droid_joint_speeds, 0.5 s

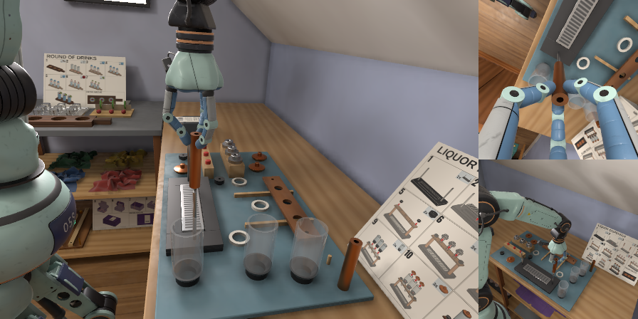R joints 21 3 114 3 57 -23, 361 -138 265, 0 0 -100, 100 0 0, 15, tips 0 -12 146, 14 8 146, -15 8 146. Torso joints 284. Base. Camera 328 -634 449, 21 89 -41, 98 -20 7

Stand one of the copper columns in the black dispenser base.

[0.00, 0.02, 0.04, 0.00, -0.06, 0.00, 1.00, 0.000, 0.000, 0.000, 0.000, 0.000, 0.000, 0.000, 0.000, 0.000, 0.000, 0.000, 0.000, 0.000]
